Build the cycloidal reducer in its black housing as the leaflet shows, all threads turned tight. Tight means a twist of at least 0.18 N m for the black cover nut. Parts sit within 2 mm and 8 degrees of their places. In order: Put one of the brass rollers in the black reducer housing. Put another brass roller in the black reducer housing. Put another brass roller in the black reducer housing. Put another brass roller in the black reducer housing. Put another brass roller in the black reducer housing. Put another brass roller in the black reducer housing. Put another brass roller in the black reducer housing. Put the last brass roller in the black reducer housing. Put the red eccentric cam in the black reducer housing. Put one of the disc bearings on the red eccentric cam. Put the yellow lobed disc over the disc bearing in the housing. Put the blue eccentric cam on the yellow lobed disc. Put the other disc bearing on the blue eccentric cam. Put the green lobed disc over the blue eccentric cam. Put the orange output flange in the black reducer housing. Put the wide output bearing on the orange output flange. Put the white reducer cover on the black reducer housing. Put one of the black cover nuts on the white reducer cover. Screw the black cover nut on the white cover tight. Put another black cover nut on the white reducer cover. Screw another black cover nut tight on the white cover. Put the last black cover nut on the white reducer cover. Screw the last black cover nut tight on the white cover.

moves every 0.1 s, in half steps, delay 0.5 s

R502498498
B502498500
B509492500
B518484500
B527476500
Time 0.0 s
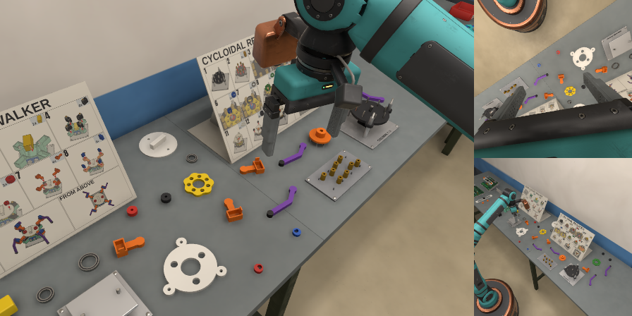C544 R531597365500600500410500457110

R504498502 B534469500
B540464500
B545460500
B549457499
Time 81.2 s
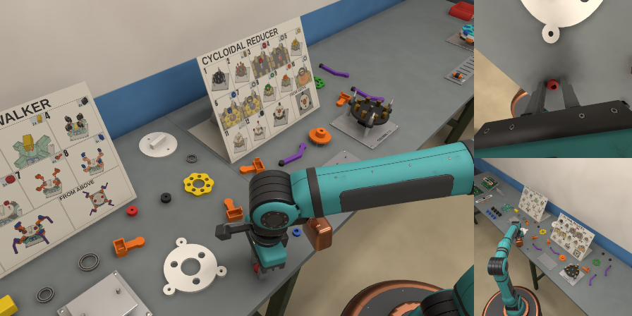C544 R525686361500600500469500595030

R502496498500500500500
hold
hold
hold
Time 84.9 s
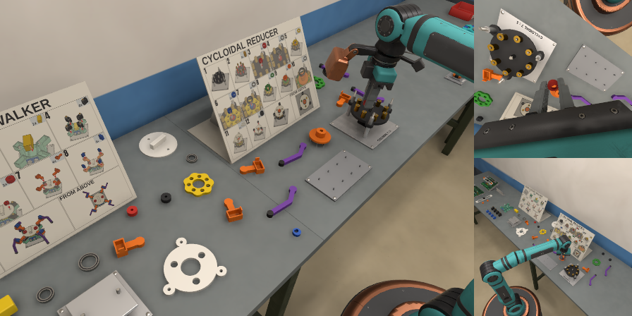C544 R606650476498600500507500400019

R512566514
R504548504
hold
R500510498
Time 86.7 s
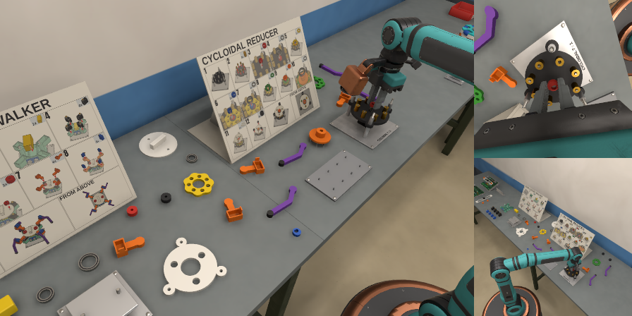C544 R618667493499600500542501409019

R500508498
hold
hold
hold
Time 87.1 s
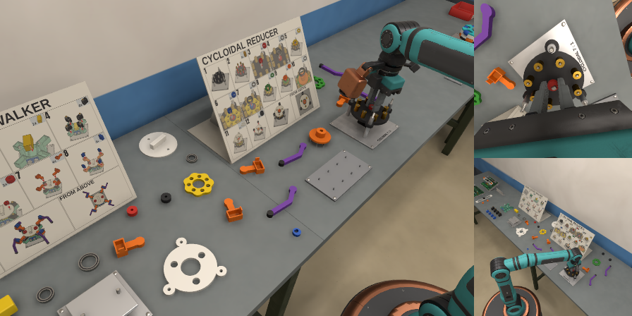C544 R618670493500600500542501409019

R502500500500502500510
R502500500500502500508
hold
R500498498500500500500
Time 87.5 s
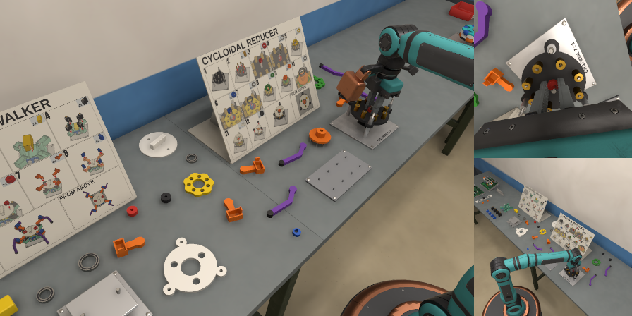C544 R618671493500600500542501409019

hold
hold
hold
hold
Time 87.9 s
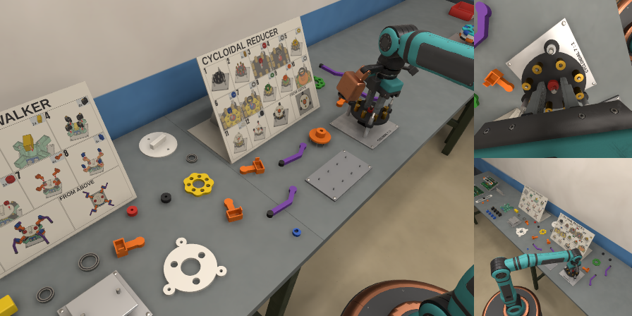C544 R618671493500600500542500409027

R500482498
R500462498
R500434498
R500414496
R490410492
R476414486
R454430475
R435442465
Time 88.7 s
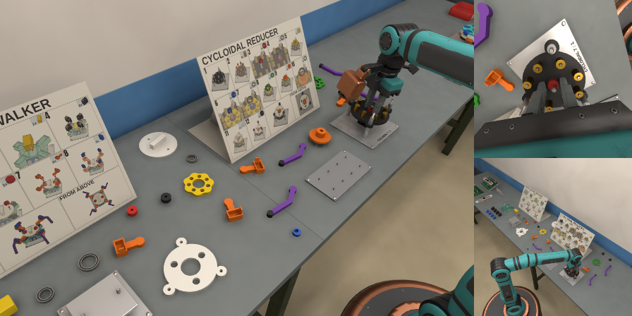C544 R618667493500600500542500409027

R421456455500502500500
R413468450
R409478448
R407484448
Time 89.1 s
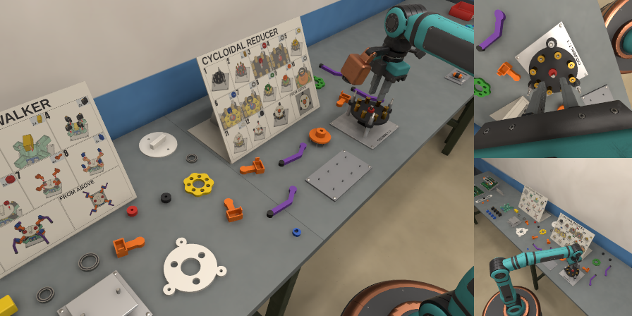C544 R616655492500600500542500409027

R407488448500502502500
R407490448
R407492448
R407492448500502500500
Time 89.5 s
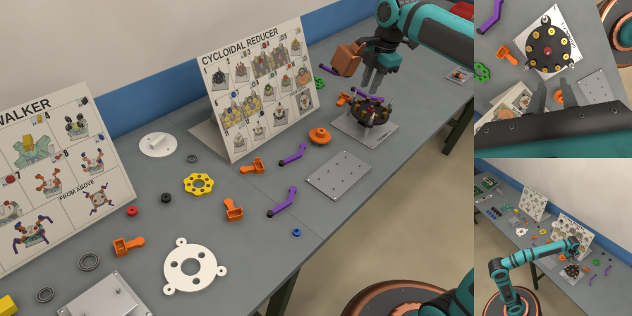C544 R603648485500600500541500409027

R407492448
R407492448498502500500
R407492448
R407492448498502502500
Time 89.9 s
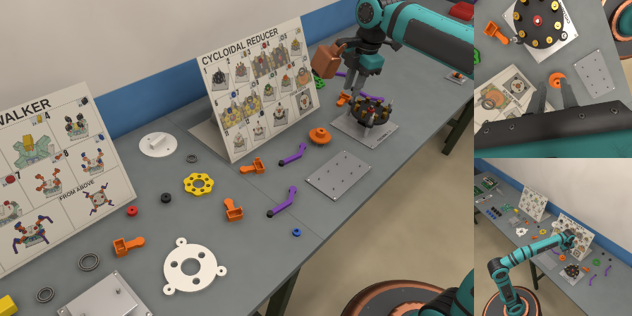C544 R586646476500600501540501408027

R407492448500502502500
R407490448
R407490450500502502500
R407490452
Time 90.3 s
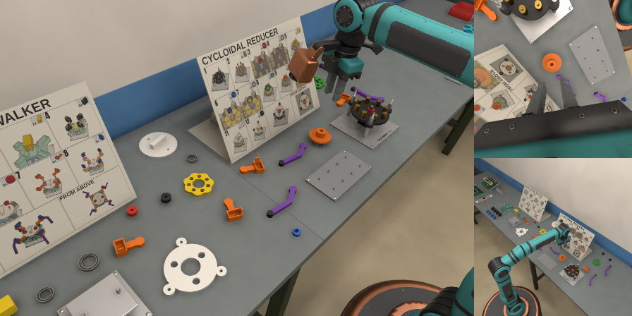C544 R572645469500600500539500408027

R405492452500504500500
R405490452
R405488454
R405490456498502502500
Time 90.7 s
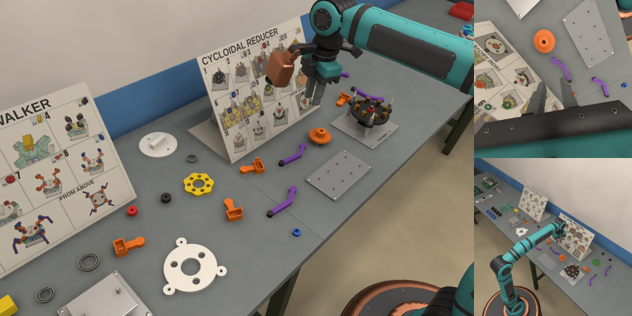C544 R555644460500600500538500408027

R405488456498502502500
R405488458
R405486460500502502500
R403488464
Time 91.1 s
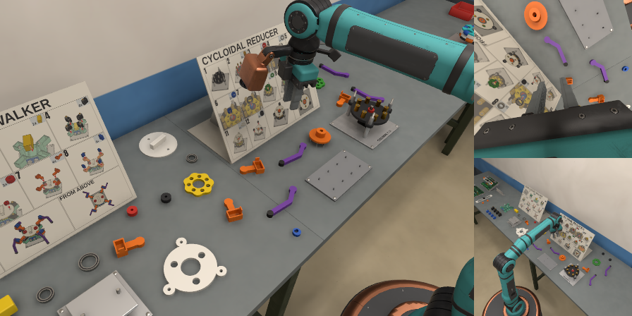C544 R541643453501600501536500407027

R403486468500502500500
R400484474500502500500
R400482482
R400482490500502502500
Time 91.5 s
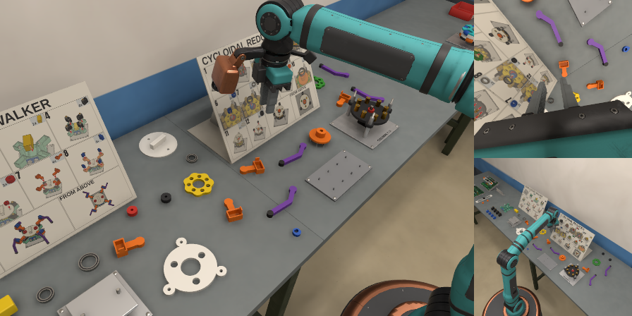C544 R525641446500600500536500407027

R408494498
R418508503500502500500
R430532505500502500500
R442552505
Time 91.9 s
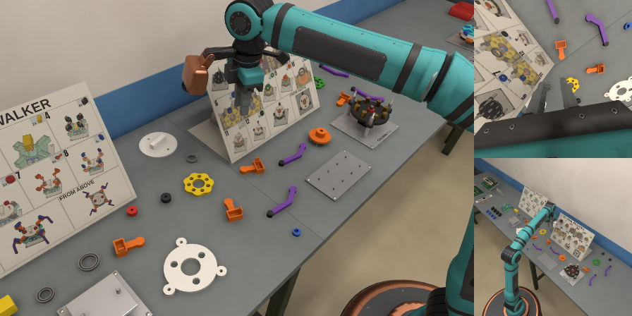C544 R506639441500600500534500406027

R456572505500502502500
R466586503
R476596502500502502500
R484600502500502500500
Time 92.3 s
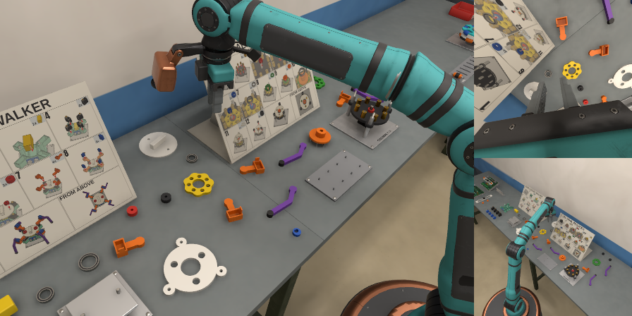C544 R491640441500600500533500406027

R490602502
R494600500500502500500
R498586500
R500566498
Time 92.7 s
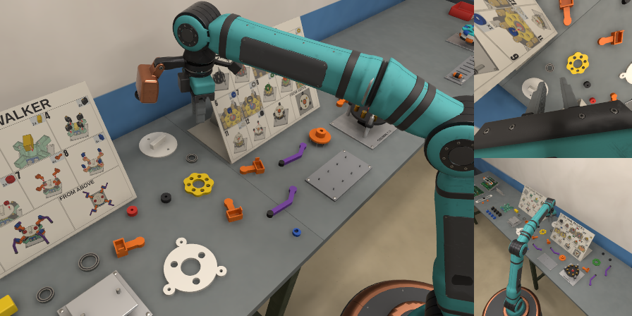C544 R485651442500600500533500405027

R502540500
hold
hold
hold
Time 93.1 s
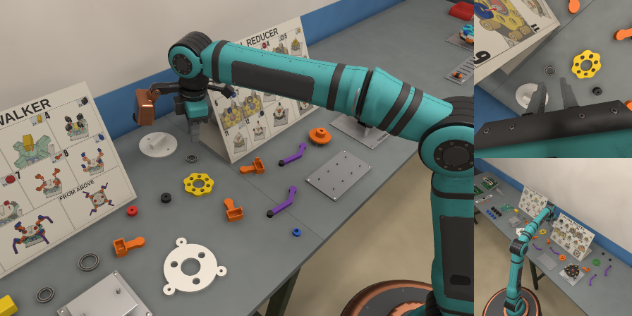C544 R483670442500600500531500405027

R502496498
hold
hold
hold
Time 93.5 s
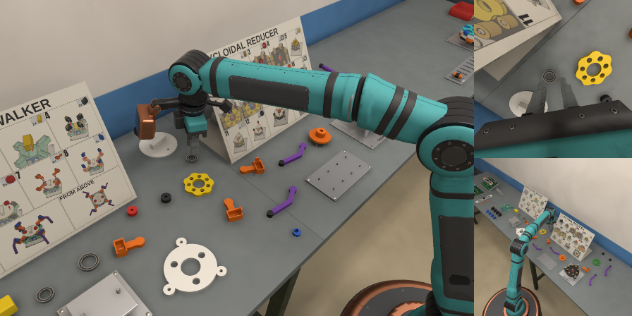C544 R483675442500600500531500405027

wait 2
R502500500500500500531
R502504500
R502514500
R502522500
R502530500
R500534500
R500534498
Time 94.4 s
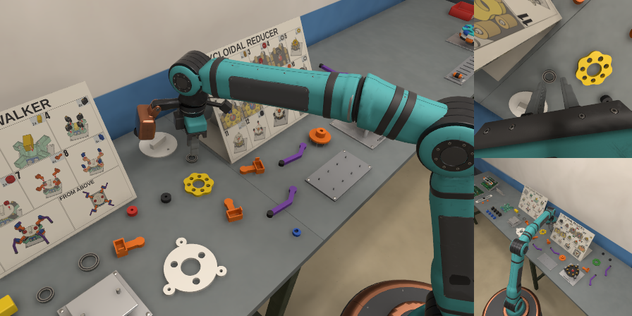C544 R482676442500600500531500405050

R502530498
R502522498
R502514500
R502508500
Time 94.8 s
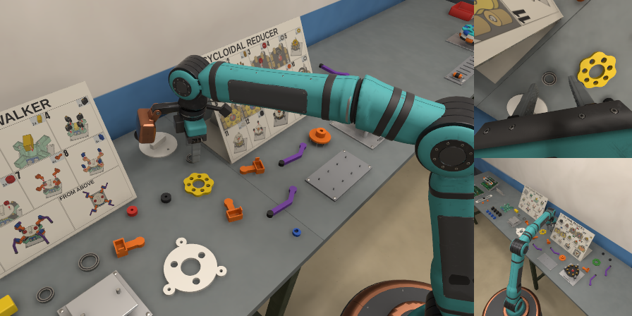C544 R482680442500600500531500405058

hold
hold
hold
R504496498500500500460
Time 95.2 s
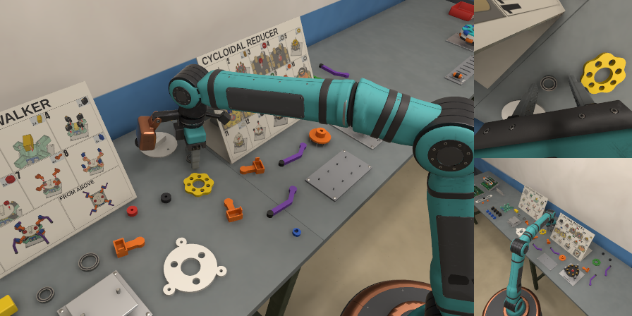C544 R482685442500600500531500405058

R502496498500500500460
R502496498500500500460
R502498500500500502469
hold
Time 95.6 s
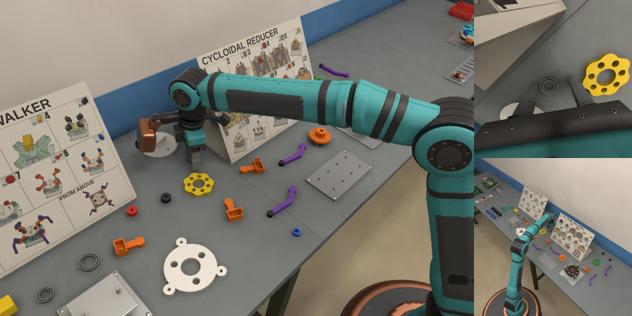C544 R482686442500600500531500405058

hold
R502498498500500500500
hold
hold
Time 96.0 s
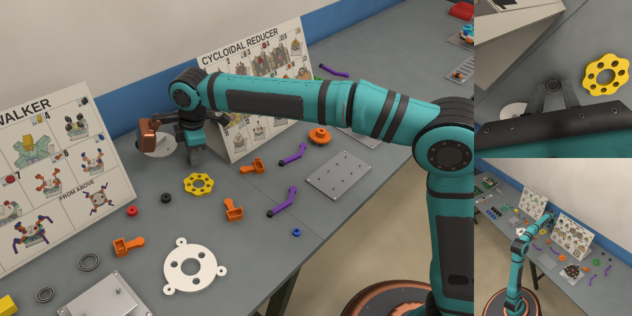C544 R482686442500600500531500405031

R502480500
R502460500
R504430498
R508408494
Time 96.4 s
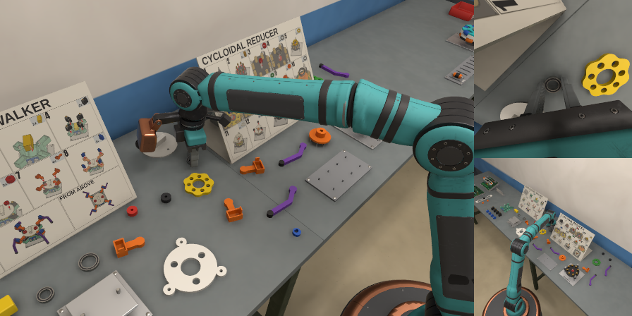C544 R482686442500600500531500405031

R518402486
R534408473
R557424455502500498500
R575436437
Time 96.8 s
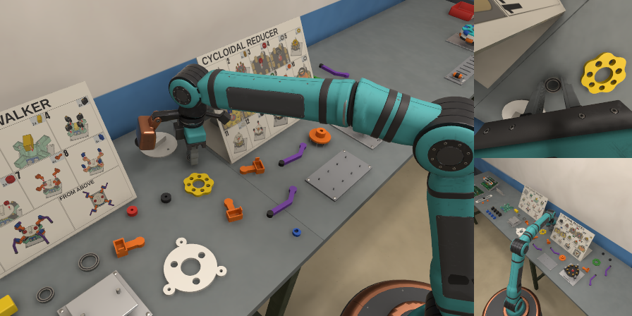C544 R482681442500600500531500405031

R595448422504500498500
R606460414
R605470418502500498500
R599476430502500496500
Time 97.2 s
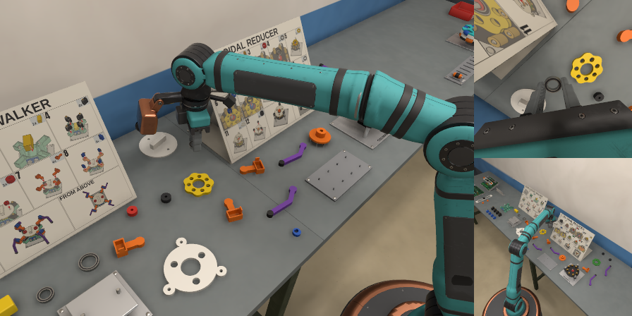C544 R486667439500600500531500405031

R593482450
R593484464
R594484480502500498500
R598482494
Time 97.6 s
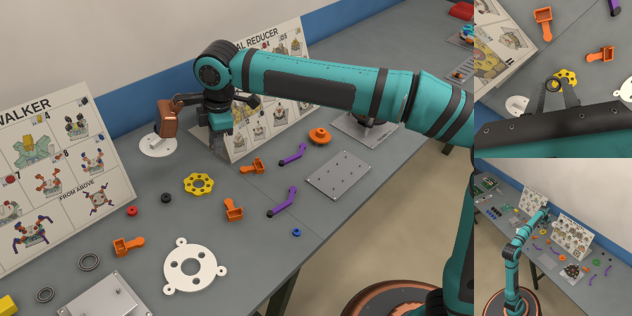C544 R504659424501600502531502405031

R600482508
R602484522502500498500
R607486536502504498500
R613484548502508498500
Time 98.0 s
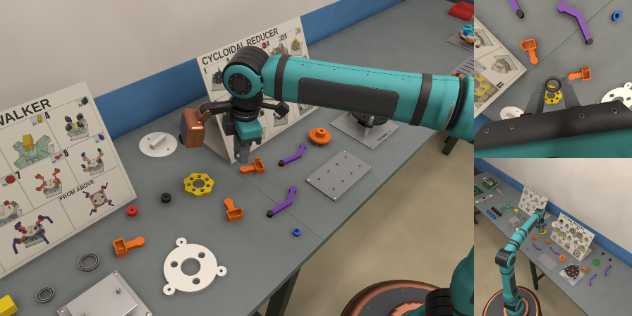C544 R517658419502600503531502405031

R619484560504516498500
R623484572504522498500
R627484584504532498500
R628484594504538500500
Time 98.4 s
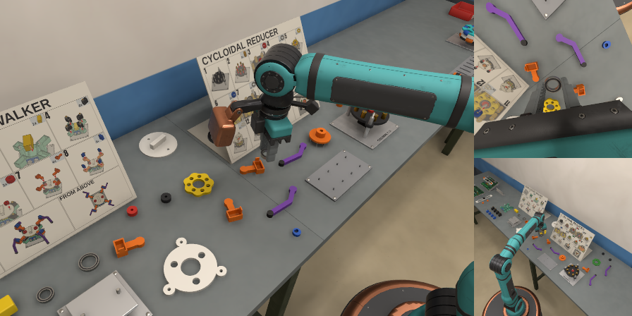C544 R536655423503600504531503405031

R628486602506544500500
R626486608506546500500
R624486612508548500500
R624486614508550500500
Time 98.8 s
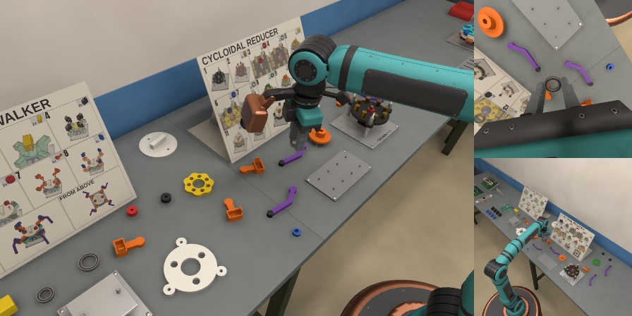C544 R555653435504600505518504402031

R624486614508550500500
R624486614508550500500
R622488614508550500500
R620490614508548500500
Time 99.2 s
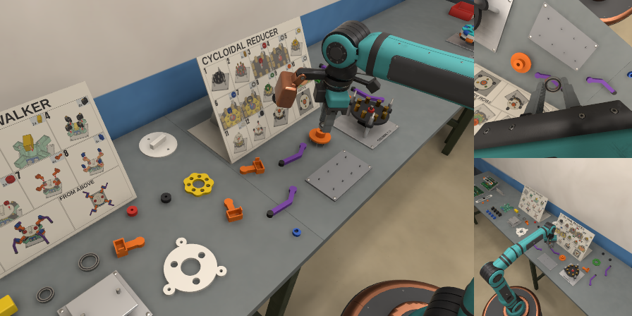C544 R575651452505600506492507401031

R614496608508542500500
R606504600506538500500
R593518586506530498500
R575532571506526498500
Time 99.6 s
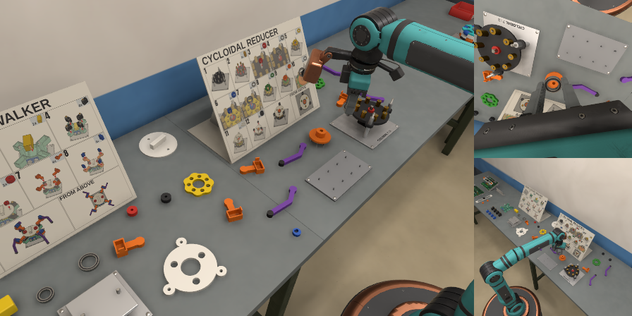C544 R595649471506599508464510407031

R553550551504520498500
R533562533504514500500
R518564516
R508556506502504500500
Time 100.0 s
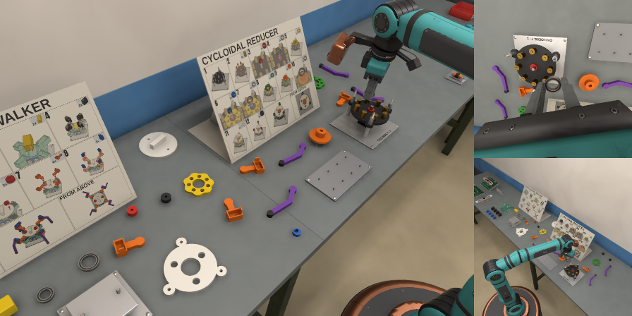C544 R610650485507599509447512416031

R502536500
R500518500
hold
hold
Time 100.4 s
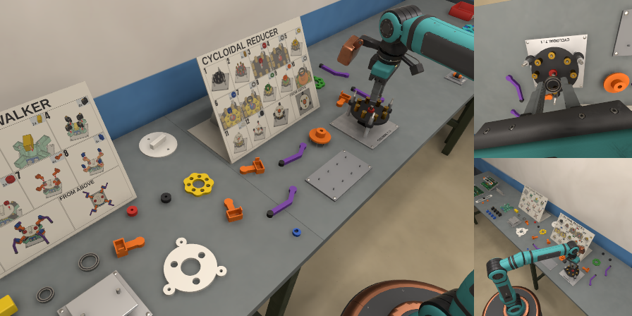C544 R617659492509599510440513421031

hold
hold
hold
hold
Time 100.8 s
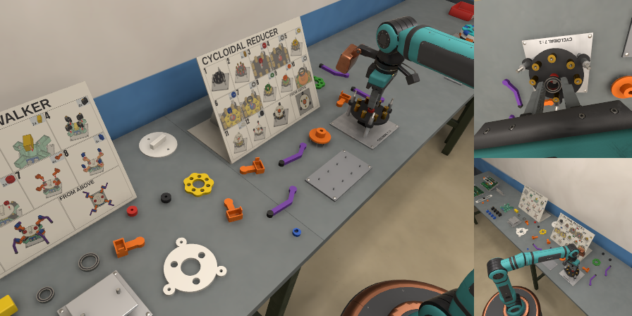C544 R617664493509599511439514422031

R500498498
R498500496
hold
R500498498
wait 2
R500506498504500498500
R500514496506500496500
R500520496508500492500
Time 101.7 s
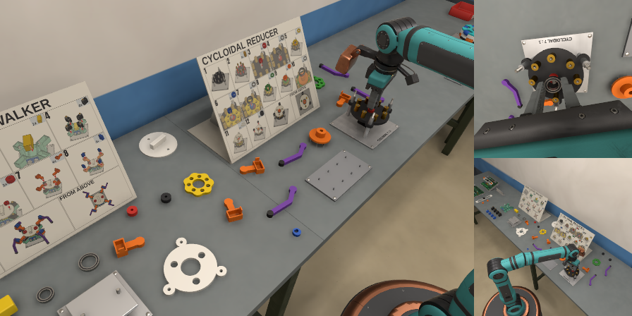C544 R617665493509599511439514422031

R500518496508500492500
R500514498508500494500
R500510498
R502506500
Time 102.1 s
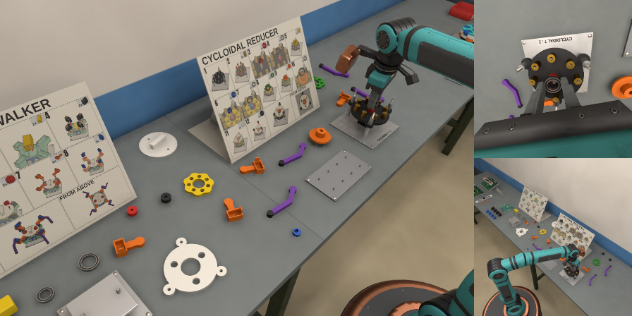C544 R617665493509599511439515422031

R504502504500500500500
R506500504498500502500
R506498504496500504500
R506500502492500508500
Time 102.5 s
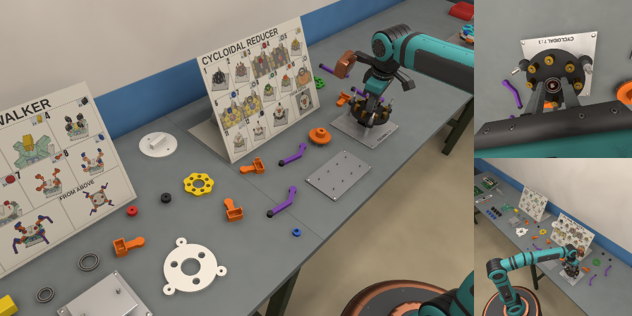C544 R617668492513598516440520423031

R504500502486500510500
R502502500484500512500
R502504500484500512500
R500504500486500512500
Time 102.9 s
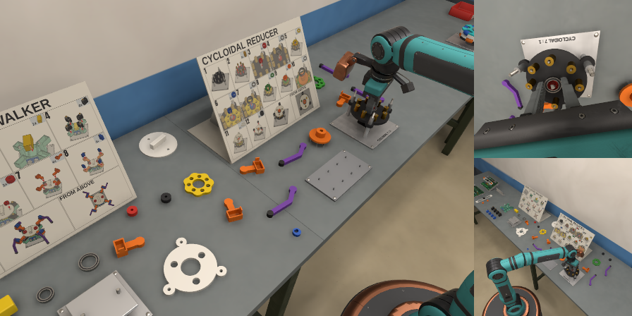C544 R618669493513598515440520423031

R500506498488500510500
R500506498492500508500
R500506498494500506500
R500502498
